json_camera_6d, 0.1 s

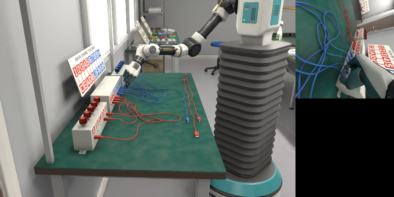R -119 -76 1529, -52 79 34, -7 35 -93, 4, tips 16 34 123, 16 61 125, 7 45 62, -10 43 56, -22 42 51. Base. Camera 507, -1 -94 -35
{"arm": {"position": [-0.119, -0.076, 1.529], "rotation": [0.851, 0.509, 0.129, -0.070, 0.353, -0.933], "gripper": 0.004, "thumb": [0.016, 0.034, 0.123], "index": [0.016, 0.061, 0.125], "middle": [0.007, 0.045, 0.062], "ring": [-0.010, 0.043, 0.056], "little": [-0.022, 0.042, 0.051]}, "base": [0.000, 0.000, 0.000]}

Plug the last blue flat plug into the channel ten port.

{"arm": {"position": [-0.119, -0.076, 1.529], "rotation": [0.851, 0.509, 0.128, -0.071, 0.354, -0.933], "gripper": 0.000, "thumb": [0.017, 0.042, 0.121], "index": [0.017, 0.052, 0.123], "middle": [0.007, 0.045, 0.062], "ring": [-0.010, 0.043, 0.056], "little": [-0.022, 0.042, 0.051]}, "base": [0.000, 0.000, 0.000]}
